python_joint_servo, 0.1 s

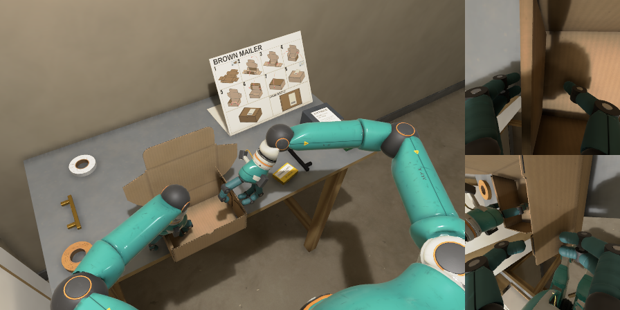R joints 108 59 -74 99 -69 57 -30, 522 -9 132, 2 57 -82, -2 -82 -57, 48, tips 0 -33 130, 12 31 130, -12 32 130. L joints 107 58 -85 97 -101 80 -27, 567 184 24, 18 14 -97, -1 -99 -14, 68, tips 0 43 144, 12 -43 145, -12 -43 145. Torso joints 399. Base. Camera 46 276 930, 58 -34 -74, -50 -87 1
right.servo_j([1.881, 1.037, -1.291, 1.726, -1.199, 1.004, -0.522])
right.gripper.move(0.048)
right.move_thumb(0.000, -0.033, 0.130)
right.move_index(0.012, 0.031, 0.130)
right.move_middle(-0.012, 0.032, 0.130)
left.servo_j([1.863, 1.020, -1.483, 1.693, -1.758, 1.390, -0.475])
left.gripper.move(0.068)
left.move_thumb(0.000, 0.043, 0.144)
left.move_index(0.012, -0.043, 0.145)
left.move_middle(-0.012, -0.043, 0.145)
torso.move(0.399)
base.move(0.000, 0.000, 0.000)

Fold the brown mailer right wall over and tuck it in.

right.servo_j([1.894, 1.000, -1.294, 1.710, -1.214, 0.996, -0.496])
right.gripper.move(0.047)
right.move_middle(-0.012, 0.030, 0.130)
left.servo_j([1.857, 0.994, -1.504, 1.677, -1.779, 1.399, -0.462])
left.gripper.move(0.080)
left.move_thumb(0.000, 0.055, 0.145)
left.move_index(0.012, -0.042, 0.145)
